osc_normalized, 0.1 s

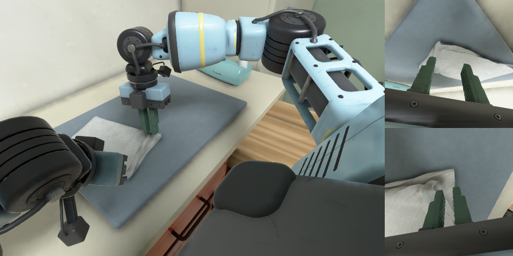R 515 -331 953, -12 11 -99, -93 -36 8, 14. L 463 -174 980, 39 -47 -79, 82 57 6, 40. Head -52 40. Camera 172 -68 1302, 47 -61 -64, -79 -61 0

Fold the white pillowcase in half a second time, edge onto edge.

[-0.009, 0.022, -0.030, -0.020, 0.052, 0.000, 0.70, 0.000, 0.000, 0.000, 0.000, 0.000, 0.000, 0.26, 0.000, 0.000]
